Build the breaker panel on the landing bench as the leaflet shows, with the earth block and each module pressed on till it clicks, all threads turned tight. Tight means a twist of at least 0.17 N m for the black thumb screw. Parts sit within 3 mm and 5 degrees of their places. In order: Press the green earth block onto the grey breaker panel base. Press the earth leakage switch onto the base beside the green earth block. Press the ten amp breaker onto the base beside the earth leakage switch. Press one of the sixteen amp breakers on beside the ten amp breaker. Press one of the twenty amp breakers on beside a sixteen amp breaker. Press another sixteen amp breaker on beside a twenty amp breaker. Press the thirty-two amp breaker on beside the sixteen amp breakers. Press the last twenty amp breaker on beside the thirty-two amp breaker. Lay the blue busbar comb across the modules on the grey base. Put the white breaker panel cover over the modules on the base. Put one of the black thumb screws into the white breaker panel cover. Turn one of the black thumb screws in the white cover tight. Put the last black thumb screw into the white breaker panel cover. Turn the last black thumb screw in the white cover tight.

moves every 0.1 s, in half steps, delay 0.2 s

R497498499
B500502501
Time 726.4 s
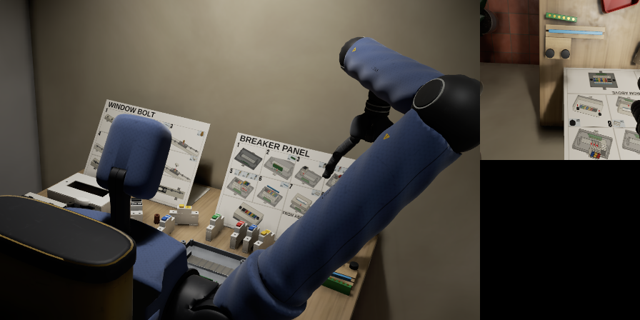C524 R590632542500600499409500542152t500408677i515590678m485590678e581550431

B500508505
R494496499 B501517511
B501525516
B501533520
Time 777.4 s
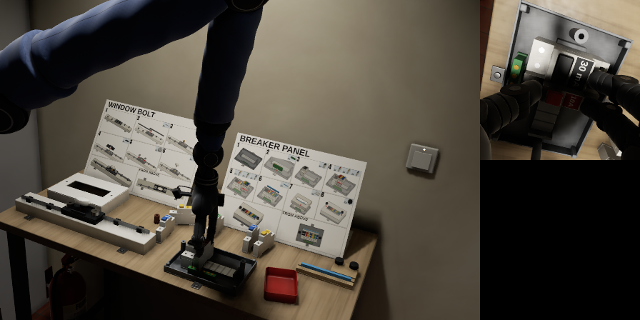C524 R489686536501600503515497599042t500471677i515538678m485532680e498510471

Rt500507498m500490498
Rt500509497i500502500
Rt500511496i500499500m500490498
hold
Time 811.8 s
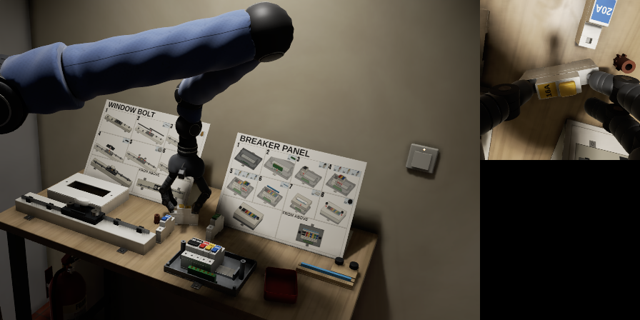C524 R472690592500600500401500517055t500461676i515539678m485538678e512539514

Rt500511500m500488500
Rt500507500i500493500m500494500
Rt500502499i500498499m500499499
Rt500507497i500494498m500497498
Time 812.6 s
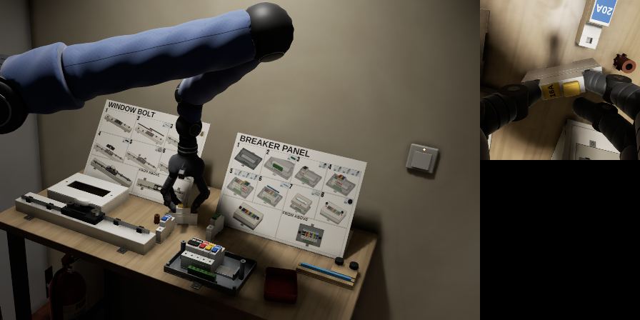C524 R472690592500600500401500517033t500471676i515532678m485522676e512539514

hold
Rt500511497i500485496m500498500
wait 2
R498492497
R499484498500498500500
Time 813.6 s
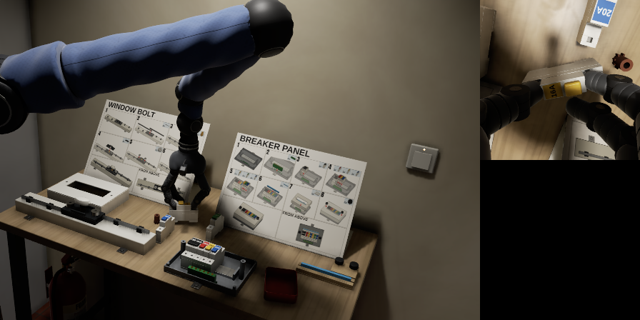C524 R474685591500600500401500514030t500472676i515532678m485517675e511534512

R541430475500480500500
R549434462498474501500
R559444441498466501500
R563458419497460499500
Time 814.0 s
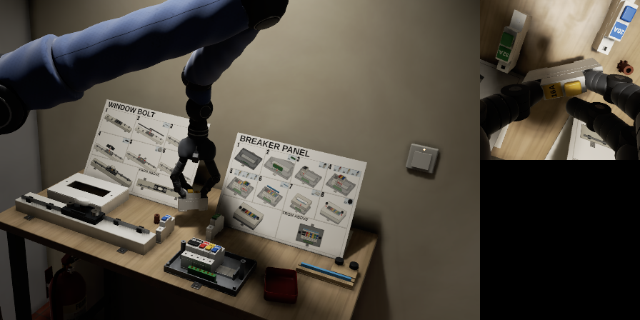C524 R481673587500600501400500502030t500472676i515532678m485517675e506522505

R565472403497456499500
R566484395496454498500
R569494391496454498500
R570500392496456498500
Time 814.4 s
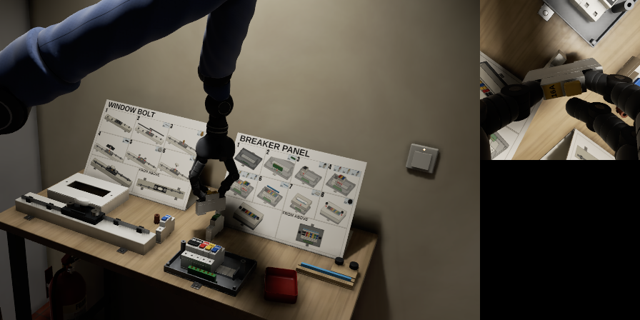C524 R497666567500600499405500467030t500472676i515532678m485517675e495502488

R567504392496456498500
R556510394496456498500
R520526404498456501500
R478540425502460503500
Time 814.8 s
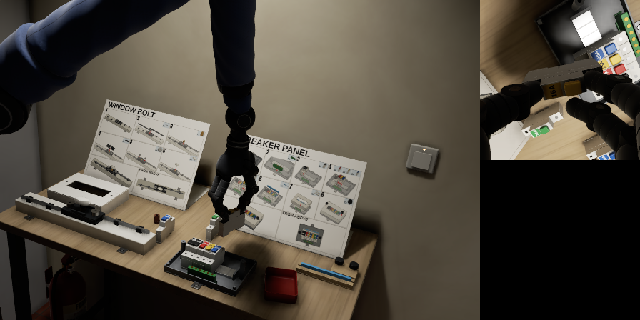C524 R510667546501600497419499441030t500472676i515532678m485517675e490496481

R461546454502472503500
R464544479501484502500
R477538494
R490530500
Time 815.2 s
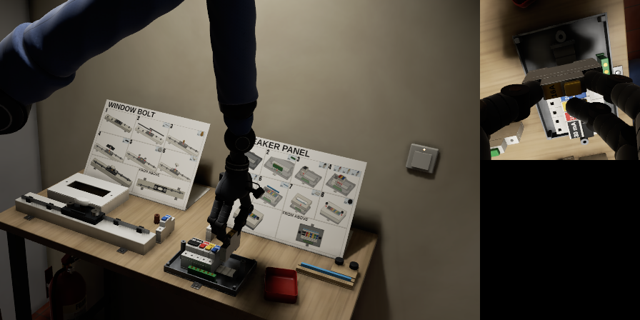C524 R507676533500600498436499423030t500472676i515532678m485517675e489496476

R496518501501500502500
R497510499
R497500499500500500500
R497498499
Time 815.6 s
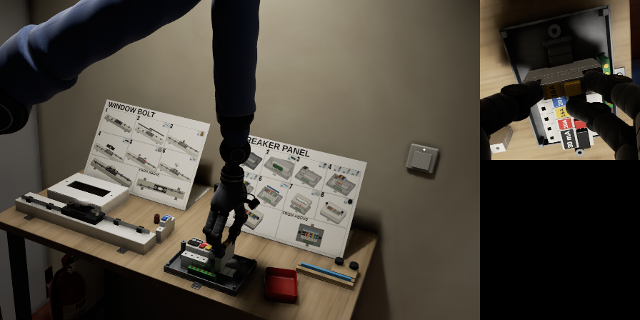C524 R505682532499600499438498422030t500472676i515532678m485517675e493501478

hold
hold
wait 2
Rt500500502i500493500m500509503
Rm500510503
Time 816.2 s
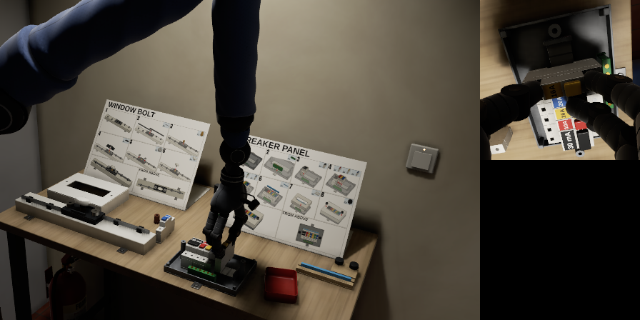C524 R505682532499600499438498422030t500472676i515532678m485517675e493501478

Rt500501502m500509502
Rt500504500i500491498m500508501
Rt500508498i500490497m500507500
Rt500509496m500507500
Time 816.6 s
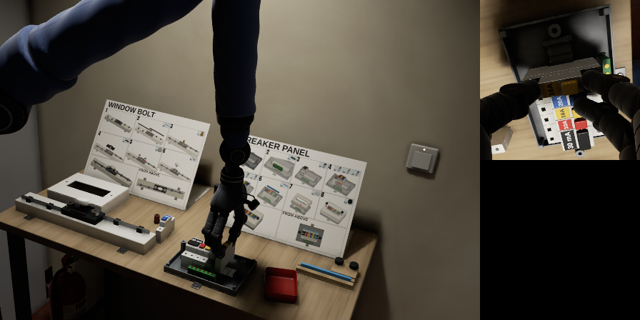C524 R505682532499600499438498422038t500469679i515531679m485527678e493501478

Ri500490497m500507500
hold
hold
hold
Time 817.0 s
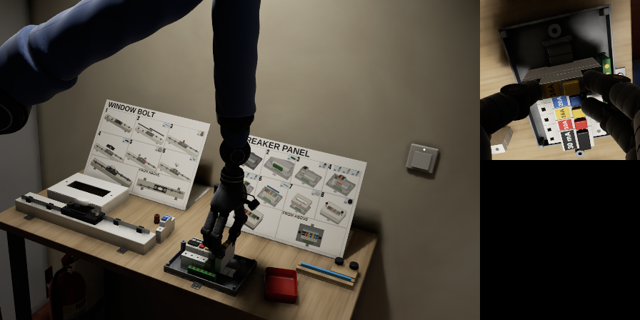C524 R505682532499600499438498422040t500471677i515532679m485535678e493501478

hold
R496500498
R494504499
R493506500
R493506500
